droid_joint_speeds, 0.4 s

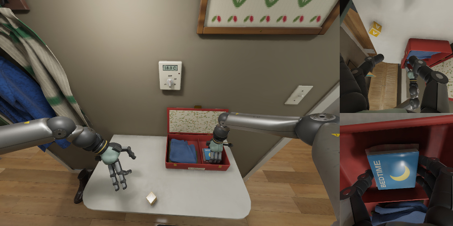R joints 89 35 -119 84 -60 3 -41, 556 -252 30, -2 1 -100, -100 0 2, 84, tips 0 -54 145, 23 47 146, 0 47 147, -23 47 146. L joints 111 76 -124 129 -48 16 -36, 391 203 193, 0 -57 -82, 100 0 0, 49, tips 0 34 145, 23 -103 129, 0 -32 147, -23 -102 129. Torso joints 786. Base. Camera 140 5 723, 77 4 -64, 5 -100 0

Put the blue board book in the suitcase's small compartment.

[0.00, 0.00, 0.00, 0.00, 0.00, 0.00, 0.00, 0.24, 0.000, -0.014, 0.001, 0.000, 0.018, 0.000, 0.000, 0.018, 0.000, 0.000, 0.016, 0.000, 0.00, 0.00, 0.00, 0.00, 0.00, 0.00, 0.00, 0.61, 0.000, 0.000, 0.000, 0.000, 0.000, 0.000, 0.000, 0.000, 0.000, 0.000, 0.000, 0.000, 0.000, 0.000, 0.000, 0.000]
